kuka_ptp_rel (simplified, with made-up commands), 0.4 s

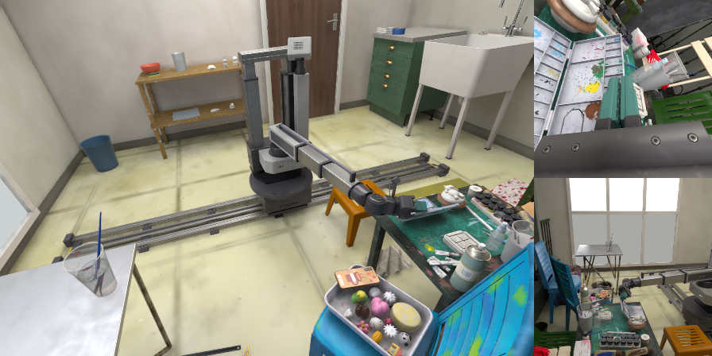R joints -10 178 175 81 -64 34, 842 307 101, 28 95 -13, 52 -3 85, 2. Torso joints 95. Base. Camera 1428 -419 797, -81 18 -56, 27 96 -8

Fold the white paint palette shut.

PTP_REL {A1 -0.66, A2 -15.7, A3 -15.7, A4 4.05, A5 2.47, A6 -17.80}
GRIP(4.9)
